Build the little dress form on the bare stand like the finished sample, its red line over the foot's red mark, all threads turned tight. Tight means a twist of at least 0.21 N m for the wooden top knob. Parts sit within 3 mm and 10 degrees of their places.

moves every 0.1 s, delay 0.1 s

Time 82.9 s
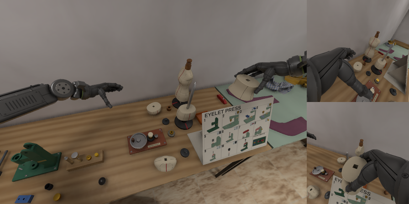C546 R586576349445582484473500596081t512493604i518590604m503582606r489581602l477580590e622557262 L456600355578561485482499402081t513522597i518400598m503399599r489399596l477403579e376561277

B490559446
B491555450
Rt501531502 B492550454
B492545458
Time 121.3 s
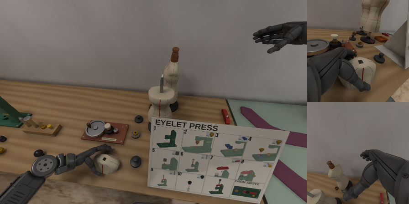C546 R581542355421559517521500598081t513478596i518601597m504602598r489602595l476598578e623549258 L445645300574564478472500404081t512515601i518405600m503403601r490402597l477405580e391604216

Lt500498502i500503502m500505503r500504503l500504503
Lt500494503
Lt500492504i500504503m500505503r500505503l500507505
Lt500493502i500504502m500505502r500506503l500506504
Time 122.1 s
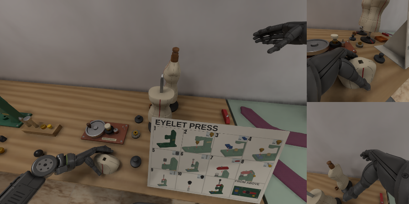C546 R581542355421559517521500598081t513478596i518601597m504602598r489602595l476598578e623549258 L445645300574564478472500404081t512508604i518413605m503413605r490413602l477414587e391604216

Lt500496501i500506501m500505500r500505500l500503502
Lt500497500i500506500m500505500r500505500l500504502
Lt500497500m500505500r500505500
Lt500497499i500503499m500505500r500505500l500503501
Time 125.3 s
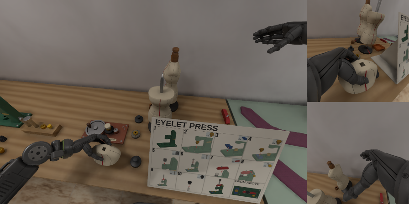C546 R581542355421559517521500598081t513478596i518601597m504602598r489602595l476598578e623549258 L450622306573564478472499404048t514495605i517436605m503432605r489430602l476434592e384598224

L526437523501499499500
L527438524
L528439525t498462491r501505500
L528440527e494473567
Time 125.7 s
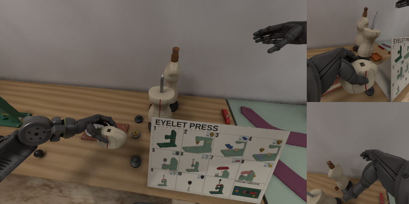C546 R581541355421559517521500598081t513478596i518601597m504602598r489602595l476598578e623549258 L459602314573565478472500404048t514495605i518436605m503432605r489430602l476434592e377591241

L529441528e506484569
L530442529e520497572
L532443530e531503575
L534444531
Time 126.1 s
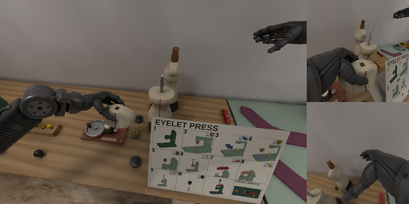C546 R581541355421559517521500598081t513478596i518601597m504602598r489602595l476598578e623549258 L468582323574564479472500404049t513495605i518437605m503432605r490430602l476434592e377585264

L537446532e539488573
L539448533e536472566
L541452534501499500500e535463559
L543456536e536459552
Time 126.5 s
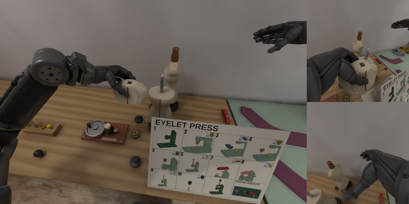C546 R581541355421559517521500598081t513478596i518601597m504602598r489602595l476598578e623549257 L482563335574564478472500404049t513496605i518437605m503432605r490430602l476434592e392579293

L547463538e543465548
L549471538e547473542
L545484529
L538497517
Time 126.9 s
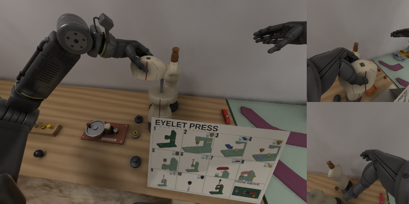C546 R581541355421559517521500598081t513478596i518601597m504602598r489602595l476598578e623549257 L495552346573565479473500404049t513496605i518437605m503432605r490430602l476434592e403570304

L523509506
L510516499t498462491l502504500
L502514497
hold
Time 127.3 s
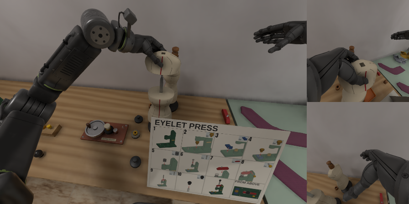C546 R581541355421559517521500598081t513478596i518601597m504602598r489602595l476598578e622549257 L505553351574565479473500404049t513496605i518437605m503432605r490430602l477434592e410570309

L499503499
hold
hold
hold
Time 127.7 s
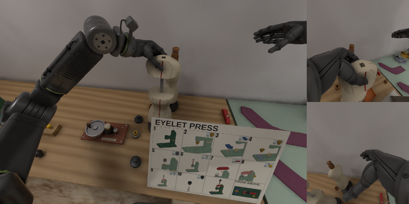C546 R581541355421559517521500598081t513478596i518601597m504602598r489602595l476598578e622549257 L505556351574564480473500404049t512496605i518437605m503432605r490430602l477434591e410571309

hold
hold
L498499498
hold
hold
L498499499
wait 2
L499500499500499500500
L499501499499498499500t500461491i499518495m501510498l501504500
L499503498499497499500
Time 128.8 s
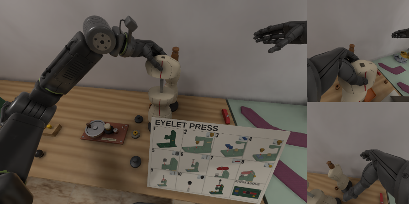C546 R581541355421559517521500598081t513478596i518601597m504602598r489602595l476598578e623549257 L505556351574564480473500404049t512496605i518437605m503432605r490430602l477434591e410571308

L498504499499498499500
L498505499
L499506499
L499506499
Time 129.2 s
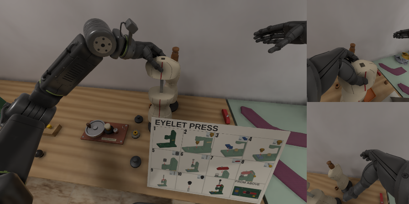C546 R581541355421559517521500598081t513478596i518601597m504602598r489602595l476598578e623549257 L504557351575563481476500403049t512496605i517437605m504432605r490430602l477433591e409572308

L499506498
L499506498
L499507498
L499507499
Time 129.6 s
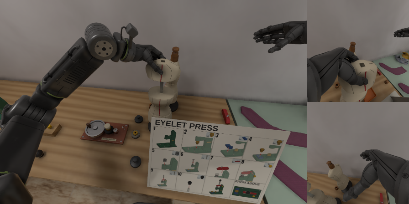C546 R581541355421559517521500598081t513478596i518601597m504602598r489602595l476598578e623549257 L504559350575563481476500403049t512496605i517437605m504432605r490430602l477433591e409574307

L499507499t501461491m500510498r500504499
L499506499
L499506499
L499506499
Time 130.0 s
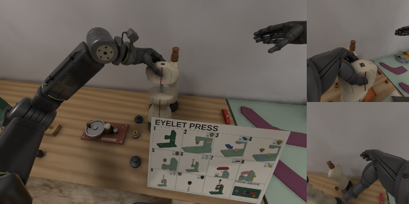C546 R581541355421559517521500598081t513478596i518601597m504602598r489602595l476598578e623549257 L505562350575563481476500403049t512496605i517437605m504432605r490430602l477434591e408575307

L499506499
L499505499
hold
hold
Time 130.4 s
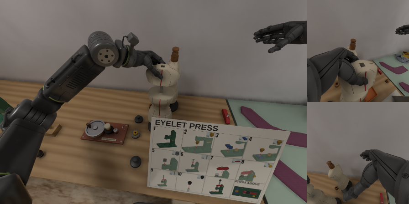C546 R581541355421559517521500598081t513478596i518601597m504602598r489602595l476598578e623549257 L505564351575563481476500403049t512496605i517437605m504432605r490430602l477434591e408576306

hold
hold
L499507498t503461491r500505500l500503500
L499520498
L499530499
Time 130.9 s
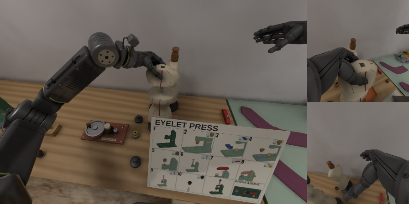C546 R581541355421559517521500598081t513478596i518601597m504602598r489602595l476598578e623549257 L505565350575563481476500403048t513496605i517437605m504432605r489430602l476434591e408577306

L499534499
L499531499
L499526499
L499518499
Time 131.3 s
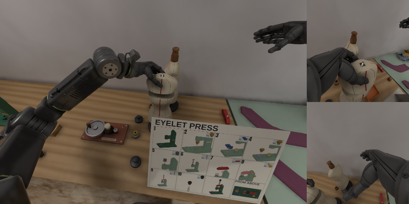C546 R581541355421559517521500598081t513478596i518601597m504602598r489602595l476598578e623549257 L505575351575563481476500403048t514495605i517437605m504432605r489430602l476434591e407582303

hold
hold
hold
hold
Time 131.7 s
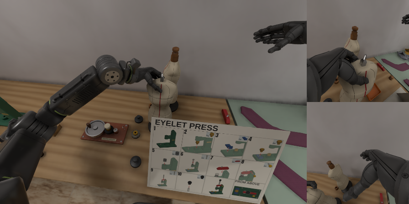C546 R581541355421559517521500598081t513478596i518601597m504602598r489602595l476598578e623549257 L504579351575563481475500403048t514495605i517437605m504432605r489430602l476434591e406584302

Lt501470495i500514497m500508498r500504500
Lt500490500i500505500m500503500r500501500l500501500
Lt500501500i500499500m500499500r500499500l500499500
Lt500501500i500499500l500498500
Lt500501500i500498500m500498500r500498500l500498500
Lt500501500i500498500m500497500r500497500l500497500
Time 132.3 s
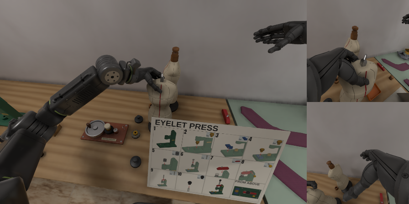C546 R581541355421559517521500598081t513478596i518601597m504602598r489602595l476598578e623549257 L504579350575564481476500403053t514498605i518435605m504431605r489429602l476433591e406584302

Lt500504500i500493500m500494500r500494500l500493500
Lt499507500i500486500m500490500r500490500l500487498
Lt499504500i500487500m500491500l500489497
Lt499501500r500496500
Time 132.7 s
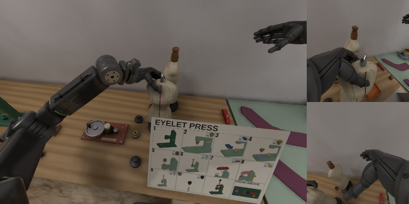C546 R581541355421559517521500598081t513478596i518601597m504602598r489602595l476598578e623549257 L504579350575563481476500403064t514502605i518427606m503425605r489423602l476424591e406584302

L498498499
L493494500i500499500l500498499
L486488502t500499500
L477481504
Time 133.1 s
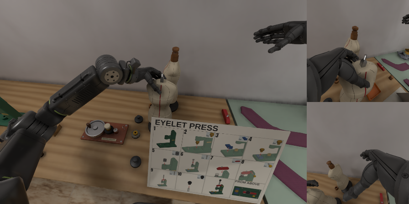C546 R581541355421559517521500598081t513478596i518601597m504602598r489602595l476598578e623549257 L504579351575563481476500403072t513503605i518419605m503419605r489419602l477420590e406584302

L469475507
L460471509
L454468510
L454469510
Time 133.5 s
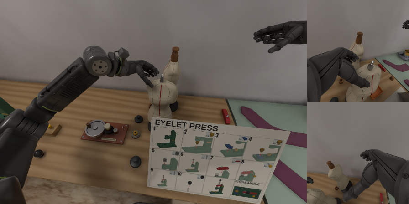C546 R581541355421559517521500598081t513478596i518601597m504602598r489602595l476598578e623549257 L495572353575563481476500403071t513503605i518419605m503419605r489419602l477420590e401580300

L458472508
L472481505
L485489502
hold
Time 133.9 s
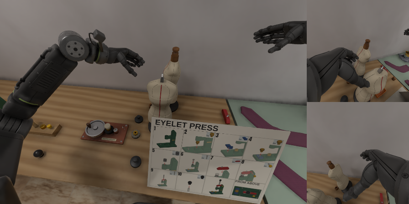C546 R581541355421559517521500598081t513478596i518601597m504602598r489602595l476598578e623549257 L482563356575563481476500403071t513503605i518419605m503419605r489419602l477420590e396575298

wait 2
L499500499
hold
Lt500502500i501497500m500498500r500506500l500499500
Lt500505499i501495499m501496500r501528493l501515503
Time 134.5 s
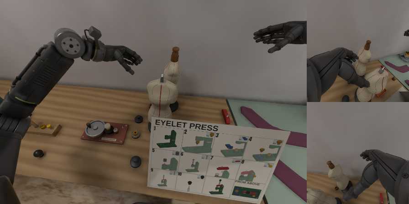C546 R581541355421559517521500598081t513478596i518601597m504602598r489602595l476598578e623549257 L481562356575563481476500403071t513503605i518419605m503419605r489419602l477420590e395575297

Lt500507499i502494499m501493500r502544474l505540494
Lt500506499i502495499m502493500r502538459l506547472
Lr502519463l503529461
Lr501504482l501509470
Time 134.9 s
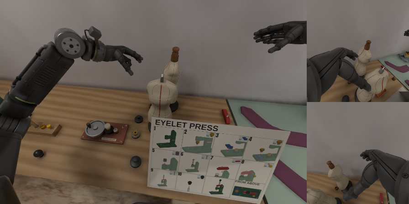C546 R581541355421559517521500598081t513478596i518601597m504602598r489602595l476598578e623549257 L481562356575563481476500403081t513510603i520412604m505411605r491465569l482466574e395575297

Ll500499485
Lr500500498l500500496
L499508503t500495501i500509501m500505500r500500496l500499497
L499524510501499500500t500489501m500511500
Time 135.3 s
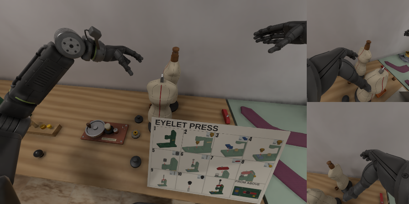C546 R581541355421559517521500598081t513478596i518601597m504602598r489602595l476598578e623549257 L481562356575563481476500403081t513510603i520411604m506411605r492466558l482468552e395575297

L499540517501498501500t500492501m500512500
L500551522501497502500t500495500i500505500m500505500
L500556524501497502500t500495500i500505500m500504500
L500558524501497502500t500490501i499505501m500504500l501500499e509518499
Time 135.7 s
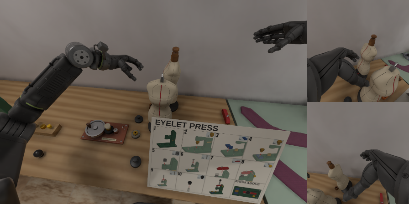C546 R581541355421559517521500598081t513478596i518601597m504602598r489602595l476598578e623549257 L481575362574564483477500403066t513501605i520422605m505422605r492466555l482467550e396579296

L500558524501497502500t500498500i500502500m500502500l501500500
L500558524501497503500t500493500i500504500m500503500
L501559524501497503500t500485499i500509500m500507499r500500498l500500498
L502559523501497503500t500502500i500499500m500499500r500499500l499500500
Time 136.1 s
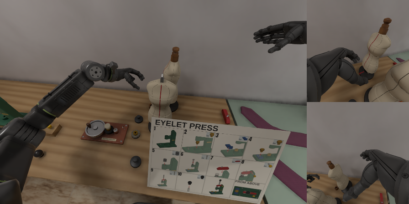C546 R581541355421559517521500598081t513478596i518601597m504602598r489602595l476598578e623549257 L481594371573566485480500402054t513493605i520427605m505425605r492466555l483467550e399586296

L503560523501496502500i500496500m500498500r500500501l500500501
L503559522501496502500r500500501l500500501
L504559521500496502500m500499500
L506558519500497503500
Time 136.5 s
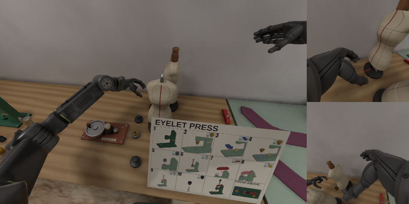C546 R581541355421559517521500598081t513478596i518601597m504602598r489602595l476598578e623549257 L482614379572568488483500401058t513496605i520425606m505425605r492466556l482467550e406593297

L508554516501497503500
L510546512
L509533507
L506519502
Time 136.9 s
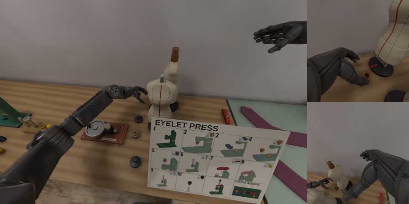C546 R581541355421559517521500598081t513478596i518601597m504602598r489602595l476598578e623549257 L484632384571570490486500401059t513497605i520425606m505425605r492466555l482467550e415598298

hold
hold
hold
hold
hold
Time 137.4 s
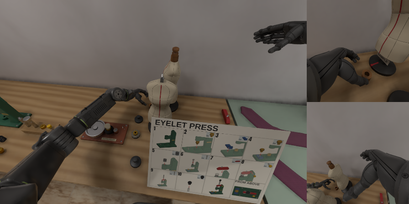C546 R581541355421559517521500598081t513478596i518601597m504602598r489602595l476598578e623549257 L486635385571570491486501401059t513497605i520425606m505425605r492466555l482467550e418600298

hold
L500498500
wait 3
L506511498
L512522496
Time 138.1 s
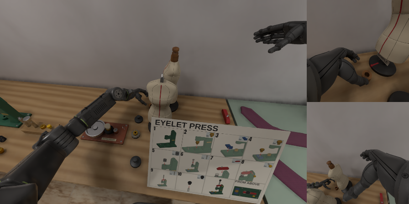C546 R581541355421559517521500598081t513478596i518601597m504602598r489602595l476598578e623549257 L486635385571570491486501401059t513497605i520425606m505425605r492466555l482467550e418600299

L516529495499500500500
L515528496
L513523496
L510517496500500501500
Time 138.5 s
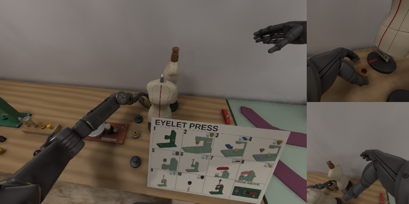C546 R581541355421559517521500598081t513478596i518601597m504602598r489602595l476598578e623549257 L490643384571570490486500401059t513497605i520425606m505425605r492466555l482467550e423602298

L505510497
hold
hold
hold
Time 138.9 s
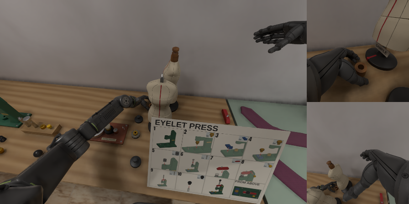C546 R581541355421559517521500598081t513478596i518601597m504602598r489602595l476598578e622549257 L493648383570571490486499401059t513497605i520425606m505425605r492466555l482467550e426604298

hold
Lt500497500i500504500m500505500
hold
Li500504500m500505500
Lt500497500i500504500m500505500
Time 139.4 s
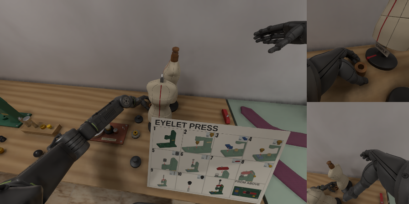C546 R581541355421559517521500598081t513478596i518601597m504602598r489602595l476598578e623549257 L493648383570571490486500401053t513494605i520428606m505429605r492466555l482467550e426604298

Li500504500m500505500
Lt499497500i500505500m500505500
Lt499497500i500505500m500505500
Lt500497500i500505500m500505500
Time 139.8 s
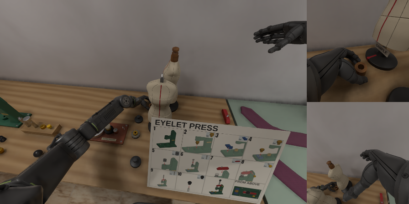C546 R581541355421559517521500598081t513478596i518601597m504602598r489602595l476598578e623549257 L493648383570571490486500401045t513492605i520433606m505435605r492466555l482467550e426604298

Lt500497500i500506500m500505500
Lt500496500i500506500m500505500
Lt500496500i500506500m500505500
Lt500495500i500506500m500505500
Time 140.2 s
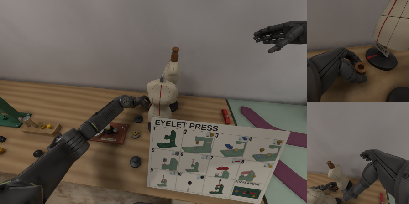C546 R581541355421559517521500598081t513478596i518601597m504602598r489602595l476598578e623549257 L493648383570571490486500401034t513488605i520440606m505441605r492466555l482467550e426604298

Lt500494500i500506500m500505500
Lt500497499i500502499m500501499
Lt501489498i499505498m500504498r500500499l500500499
Lt502480495i499508497m499507496r500500497l500500498
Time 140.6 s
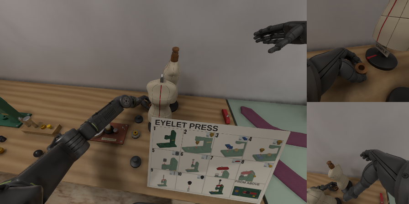C546 R581541355421559517521500598081t513478596i518601597m504602598r489602595l476598578e623549257 L493648383570571490486500401030t512487605i520444606m505444605r492466555l482467550e426604298

Lt502476494i498511497m499510496l501500498
Ll501499498
Lt501481496m500510497r500500498l501499498
Lt500485497i499509498m500509498r500500498
